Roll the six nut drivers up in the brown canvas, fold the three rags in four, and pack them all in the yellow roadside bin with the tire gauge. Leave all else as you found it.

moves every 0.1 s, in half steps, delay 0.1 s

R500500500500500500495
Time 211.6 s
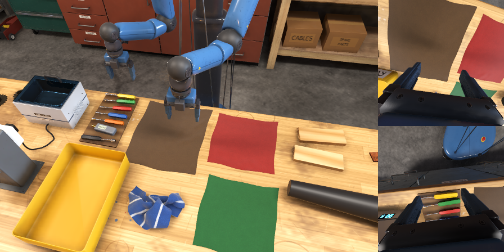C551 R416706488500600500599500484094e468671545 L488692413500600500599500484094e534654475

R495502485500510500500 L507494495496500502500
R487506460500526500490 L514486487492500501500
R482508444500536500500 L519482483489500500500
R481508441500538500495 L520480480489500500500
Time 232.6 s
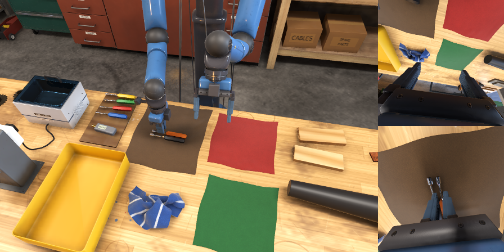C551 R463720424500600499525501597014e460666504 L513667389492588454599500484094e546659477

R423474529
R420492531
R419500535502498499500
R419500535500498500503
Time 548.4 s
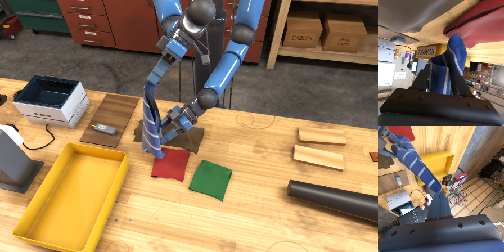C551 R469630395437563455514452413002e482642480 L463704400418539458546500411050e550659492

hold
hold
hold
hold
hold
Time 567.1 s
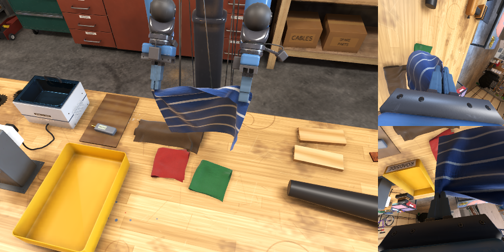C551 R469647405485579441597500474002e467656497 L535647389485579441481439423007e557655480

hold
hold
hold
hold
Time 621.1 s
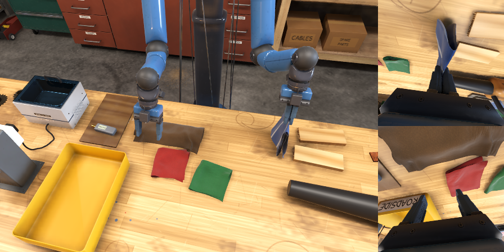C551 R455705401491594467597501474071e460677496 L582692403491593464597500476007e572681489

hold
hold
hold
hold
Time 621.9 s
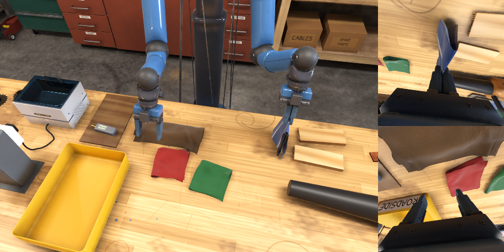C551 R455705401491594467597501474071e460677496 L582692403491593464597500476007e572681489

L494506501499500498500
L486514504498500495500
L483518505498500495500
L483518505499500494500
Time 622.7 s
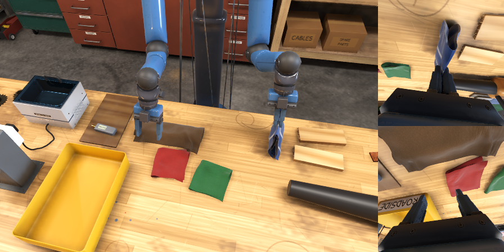C551 R455705401490594467597501474071e460677496 L573698405500593463597491476007e567683496

L461516511499500492500
L465516509499500492500
L466516508499500492500
L466516508499500494500
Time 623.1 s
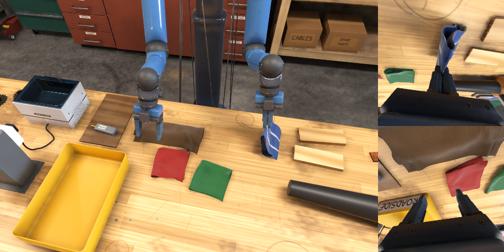C551 R455705401490594467597501474071e460677496 L565702407506592462596484476007e565684501

L467516510501500493500
L466516508500500491500
L466518508499500492500
L465522509497500493500
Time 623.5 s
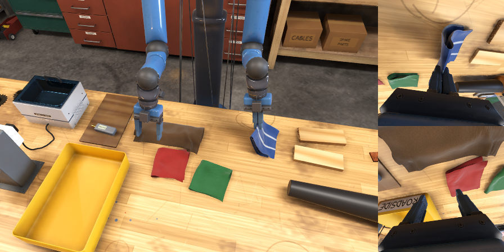C551 R455705401490594467597501474071e460677496 L557706409512592462595478476007e563685503

L465524509499500492500
L466524508499500492500
L466522508497500493500
L466524508499500492500
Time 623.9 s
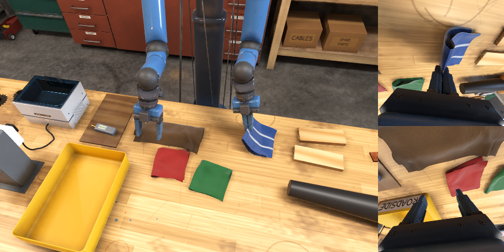C551 R455705401490594467597501474071e460677496 L550711411517590460593472477007e562685506

L467524510499500492500
L468524507498502490500
L469524509498502490500
L469524509497500493500
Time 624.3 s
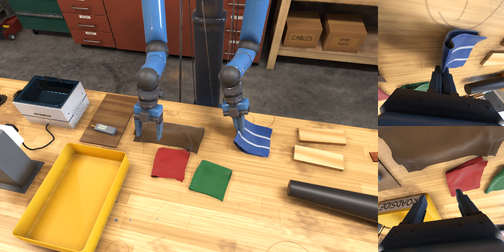C551 R455705401490594467597501474071e460677496 L542717413524588459591465476007e561685508

L468524507497500493500
L468524507499500492500
L466524508499500492500
L465524509499500494500
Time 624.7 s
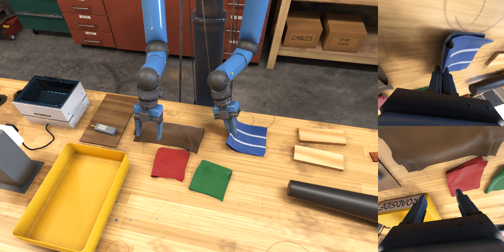C551 R455705401490594467597501474071e460677496 L535722415529586457588459477007e559685507

L465524509498500495500
L466522508498500495500
L480512504
hold
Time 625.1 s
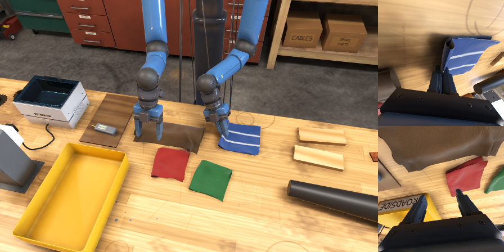C551 R455705401491594467597501474071e460677496 L529727416533584456587455478007e557685506

L501500502
hold
L501500502500500500515
L498498501502500504500
L496496500502500505500
hold
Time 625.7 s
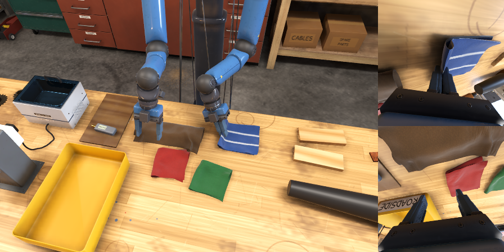C551 R455705401491594467597501474071e460677496 L529726416531585457587457478007e557685506

L500498500501500502500
hold
hold
hold
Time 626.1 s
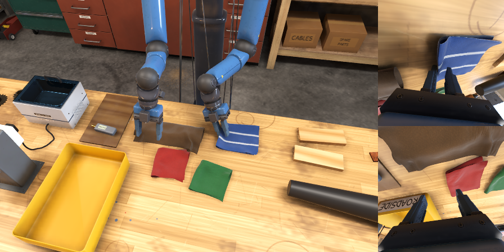C551 R455705401491594467597501474071e460677496 L528726416530585458588458478022e557685506

L496500502
L486500504501500508500
L475502507503500516500
L471502508504500520500
L469500509505500522500
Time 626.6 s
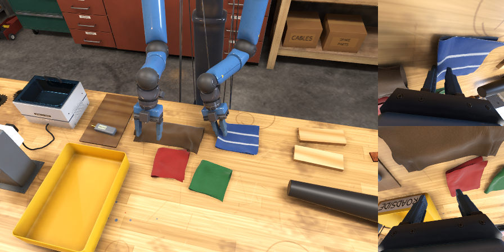C551 R455705401491594467597501474071e460677496 L525727417523588459591465477022e557685506

L470496507506500524500
L474490505507500525504
L486472504505500522500
L498456501504500518508
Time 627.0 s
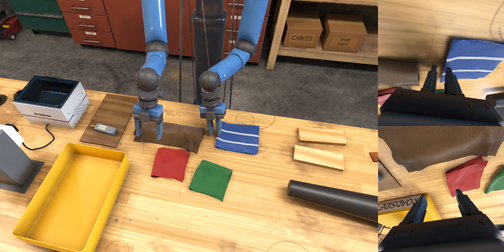C551 R455705401491594467597501474071e460677496 L519725419507593463596483476022e558685506

L502448499505500515500
L506448499504500514500
L528452490502500510500
L553458481501500508500
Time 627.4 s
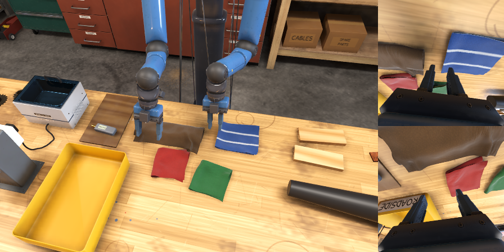C551 R455705401491594467597501475071e460677496 L520714419496594466597495475030e559685505

L564458476
L567458477502500504500
L566458476502500504500
L560462478502500504500
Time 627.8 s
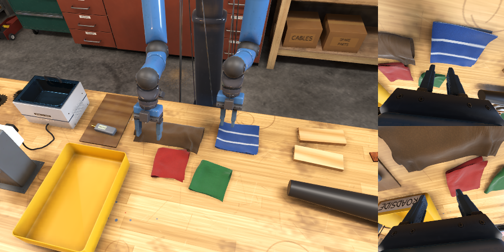C551 R455705401491594467597501475071e460677496 L534705413492594467597499475030e560684501

L536478488
L511492495
hold
hold
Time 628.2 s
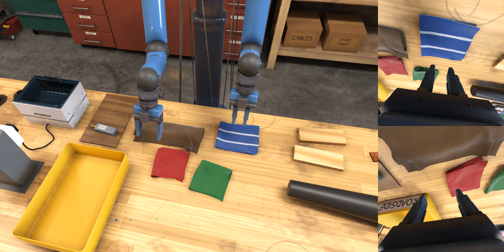C551 R455705401490594467597501474071e460677496 L540701411491594467597501475030e561683498

hold
hold
R526516480500500500497 L514500503498500501500
R551534462 L526500504
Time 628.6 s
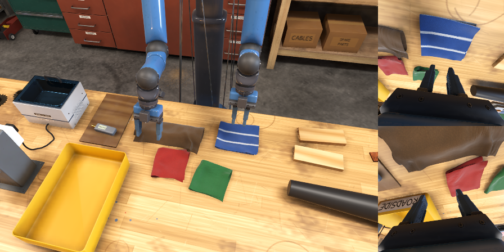C551 R456705401491594467597501474071e460676495 L541701411491594467597500475030e561684499

R561540456 L532500503498500501500
R561540456500500500496 L531498502
R561538456 L529498502497500499500
R556540458 L530500504497500499500
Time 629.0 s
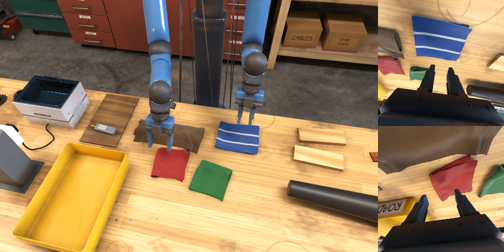C551 R469714391490594468597501474064e466672487 L547700411491594466597501475030e563684501

R531546471 L530500504498500501500
R508548483 L528498503496500502500
R499536494 L516498502
R499520498
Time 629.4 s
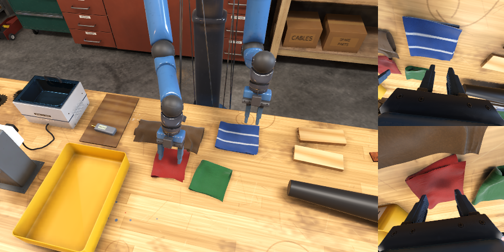C551 R474724385490594468597501474064e468669483 L554700412490593464597501475030e565685503

R498512501
R498512501
R501512502
R501512502 L501500502
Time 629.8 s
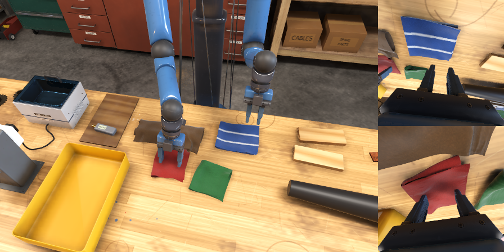C551 R474727385490594467597501474064e467669483 L554700412490593464597500475030e564685503

hold
R500504500
hold
R500502500500498500494
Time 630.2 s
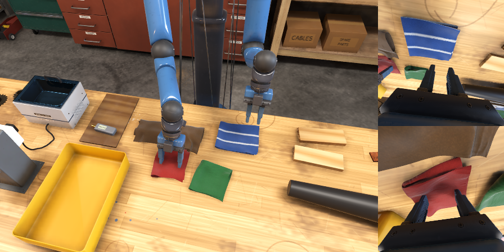C551 R474728385491594467597501474064e467669483 L554700412490593464597500475030e565685503

hold
R500504500500500500494
hold
R499502503
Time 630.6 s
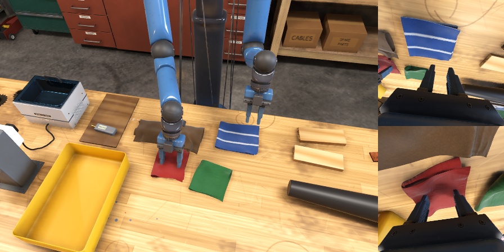C551 R474728385491594467597500475058e467669483 L554700412490593464597500475030e565685503

hold
R498504501501500502495
hold
hold
hold
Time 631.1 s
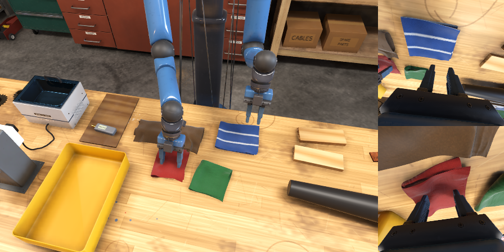C551 R474728385491594467597500475054e467669483 L554700412490593464597500475030e565685503

hold
hold
R498502501502500499495
hold
R498502501501500502500
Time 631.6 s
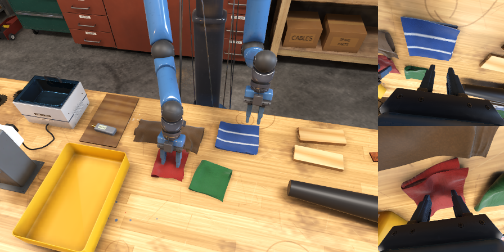C551 R474728385492594467597500475049e467669483 L554700412490593464597500475030e565685503

hold
R498502501501500502495
hold
R498502501500500500500
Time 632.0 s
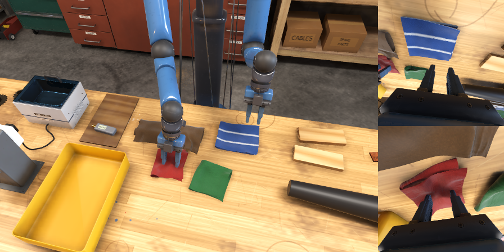C551 R474728385491594467597500475044e467669483 L554700412490593464597500475030e565685503

hold
R498502501500500500495
hold
R498502501501500502500
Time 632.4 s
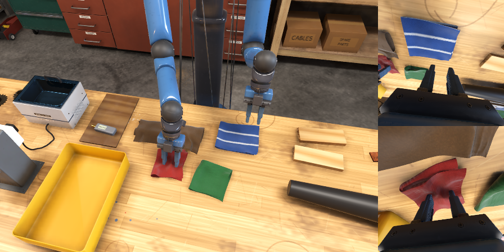C551 R474728385492594467597500475039e467669483 L554700412490593464597500475030e565685503

hold
R500502500501500502495
hold
R498502501
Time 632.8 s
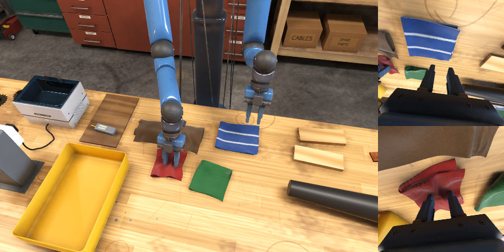C551 R474728385491594467597500475034e467669483 L554700412490593464597500475030e565685503

hold
R498502501500500500495
hold
hold
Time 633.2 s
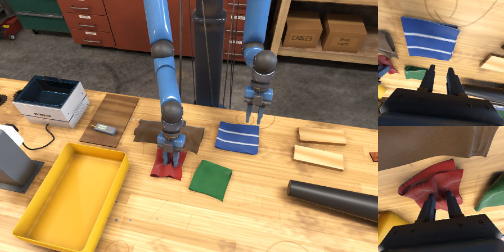C551 R474728385491594467597500475029e467669483 L554700412490593464597500475030e565685503

hold
R498502501501500502495
hold
hold
R498502501500500500500
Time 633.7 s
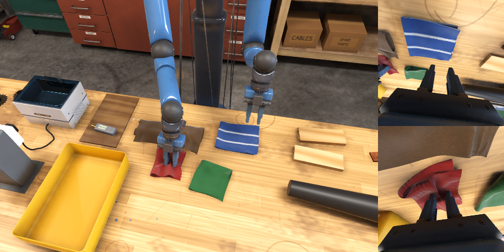C551 R474728385491594467597501475024e467669483 L554700412490593464597500475030e565685503

R498502501500500500495
hold
hold
hold
R501502502500500500490
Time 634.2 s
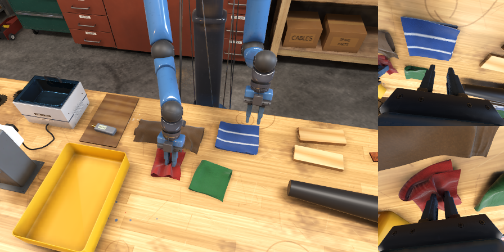C551 R474728385491594467597500475020e467669483 L554700412490593464597500475030e565685503

R501502502500500500490
R498502501501500502495
R498502501501500502495
hold
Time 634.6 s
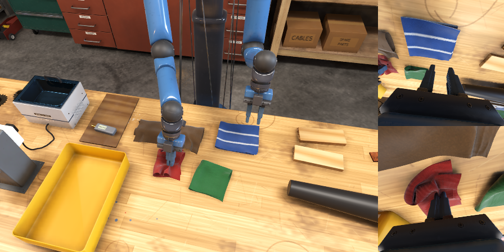C551 R474728385491594467597501475003e467669483 L554700412490593464597500475030e565685503

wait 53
R500502500500500500511
hold
hold
hold
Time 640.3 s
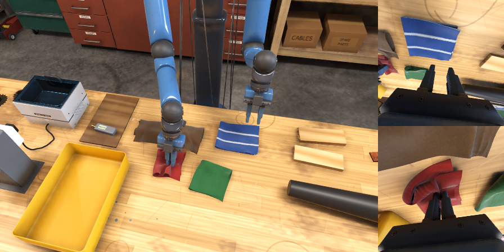C551 R474728385491594467597501475014e467669483 L554700412490593464597500475030e565685503

hold
hold
R500502500500500500506
hold
hold
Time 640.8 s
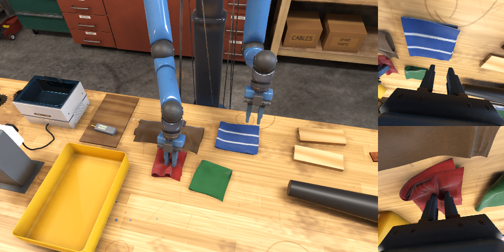C551 R474728385491594467597501475020e467669483 L554700412490593464597500475030e565685503

hold
R501502502502500499507
hold
R500502500
hold
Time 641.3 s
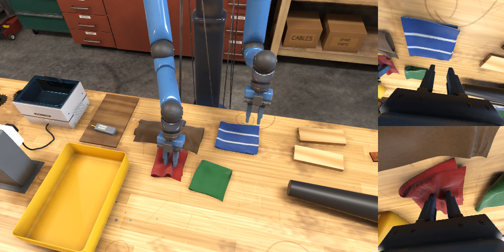C551 R474728385491594467597500475026e467669483 L554700412490593464597500475030e565685503

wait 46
R500502500500500500506
hold
hold
hold
hold
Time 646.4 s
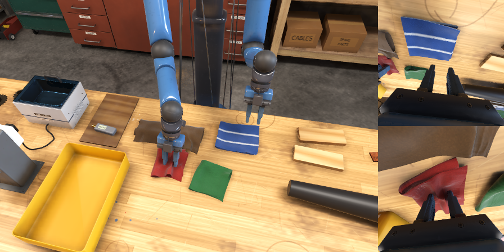C551 R474728385491594467597500475032e467669483 L554700412490593464597500475030e565685503

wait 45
R500502500500500500506
hold
hold
hold
hold
hold
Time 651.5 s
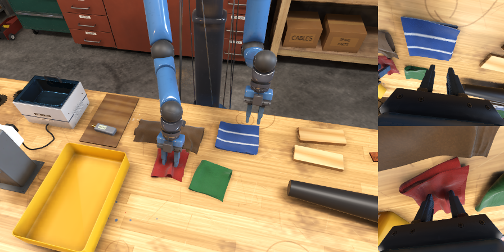C551 R474728385491594467597500475038e467669483 L554700412490593464597500475030e565685503

R502502499501500502506
hold
hold
R501502502
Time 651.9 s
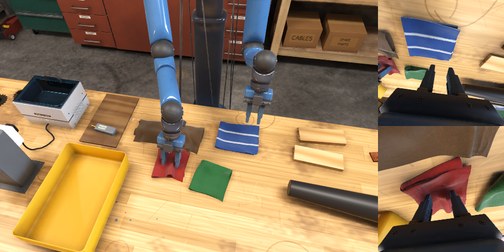C551 R474728385491594467597501475044e467669483 L554700412490593464597500475030e565685503

R501502502500500500506
hold
R500502500
hold
R500502500500500500507
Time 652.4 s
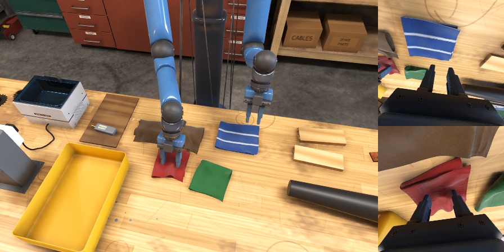C551 R474728385491594467597500475050e467669483 L554700412490593464597500475030e565685503

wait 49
R500502500500500500506
hold
hold
hold
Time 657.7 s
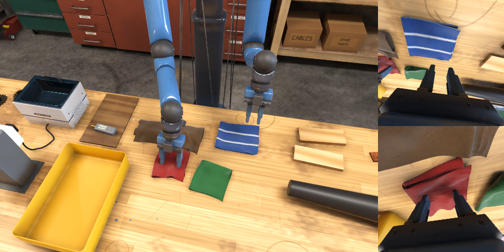C551 R474728385491594467597500474062e467669483 L554700412490593464597500475030e565685503

hold
hold
R500502500501500502506
hold
hold
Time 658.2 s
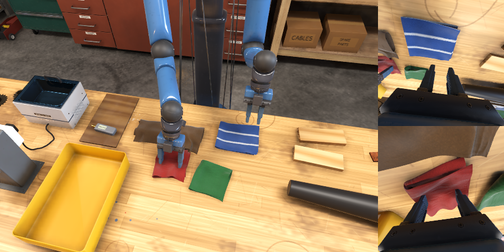C551 R474728385491594467597501474068e467669483 L554700412490593464597500475030e565685503

hold
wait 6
R501492502
R502472504
R501456502
